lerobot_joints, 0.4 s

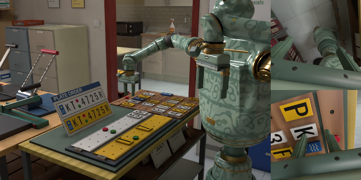R joints 53 99 -76 83 -98 73 -73, 283 -658 74, 2 2 -100, 56 -83 -1, 44. L joints 139 59 -107 119 160 -121 100, 364 266 357, 0 0 -100, 0 -100 0, 110. Torso joints 372. Base. Camera 946 1026 629, -37 -89 -28, -92 39 -1
{"right_j1.pos": 52.6, "right_j2.pos": 99.0, "right_j3.pos": -76.5, "right_j4.pos": 82.7, "right_j5.pos": -97.9, "right_j6.pos": 72.8, "right_j7.pos": -73.1, "right_grip.pos": 40, "left_j1.pos": 138.7, "left_j2.pos": 58.9, "left_j3.pos": -107.0, "left_j4.pos": 118.7, "left_j5.pos": 160.4, "left_j6.pos": -121.0, "left_j7.pos": 99.9, "left_grip.pos": 100, "t1.pos": 371.7, "forward.pos": 0.0, "left.pos": 0.0, "turn_left.pos": 0.0}

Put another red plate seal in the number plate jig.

{"right_j1.pos": 50.8, "right_j2.pos": 92.4, "right_j3.pos": -77.2, "right_j4.pos": 61.1, "right_j5.pos": -91.4, "right_j6.pos": 74.5, "right_j7.pos": -90.8, "right_grip.pos": 40, "left_j1.pos": 138.7, "left_j2.pos": 58.9, "left_j3.pos": -107.0, "left_j4.pos": 118.7, "left_j5.pos": 160.4, "left_j6.pos": -121.0, "left_j7.pos": 99.9, "left_grip.pos": 100, "t1.pos": 371.7, "forward.pos": 0.2, "left.pos": 0.1, "turn_left.pos": 0.0}
